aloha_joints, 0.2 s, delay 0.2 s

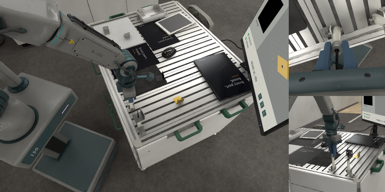R joints -20 34 21 113 -19 37 23, 433 276 119, -1 0 -100, 50 -87 0, 18. Torso joints 554. Camera 633 -35 723, -20 48 -85, 94 35 -2
[-0.351, 0.587, 0.358, 1.968, -0.324, 0.650, 0.397, 0.16, 0.554]

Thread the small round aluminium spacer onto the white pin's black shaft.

[-0.351, 0.587, 0.358, 1.968, -0.324, 0.650, 0.397, 0.41, 0.554]
